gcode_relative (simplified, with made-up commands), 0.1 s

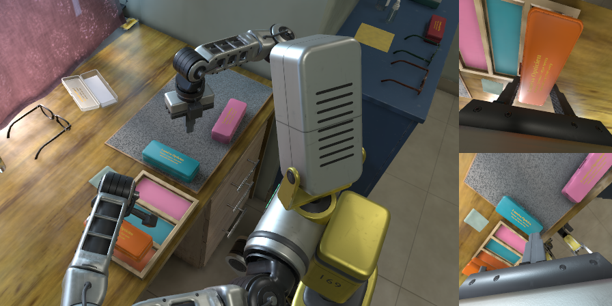R 399 -120 172, 0 0 -100, -58 -81 0, 0. L 430 182 87, 26 -1 -97, 2 100 0, 59. Base. Camera 39 485 961, 23 -58 -78, -88 -47 10

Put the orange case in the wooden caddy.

T2 G91 G1 X-0.5 Y0.3 Z-3.6 A0.0 B0.0 C0.0 S49.2
